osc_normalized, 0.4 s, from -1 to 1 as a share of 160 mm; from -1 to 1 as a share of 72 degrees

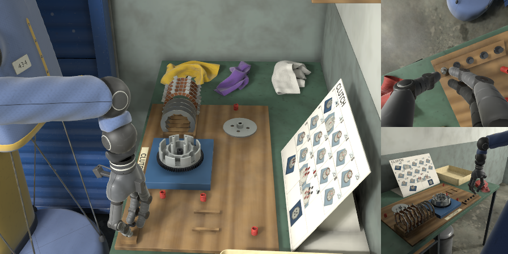R 620 -418 866, 1 0 -100, 25 97 0, 17, tips 0 -20 177, 15 19 178, -15 19 178. Base. Camera 1049 -1318 1805, -23 80 -56, 96 26 -3

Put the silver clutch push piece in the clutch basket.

[0.003, -0.007, -0.060, 0.000, 0.000, 0.000, 0.91, 0.000, 0.030, -0.001, 0.000, -0.031, -0.002, 0.000, -0.031, -0.002, 0.000, 0.000, 0.000]
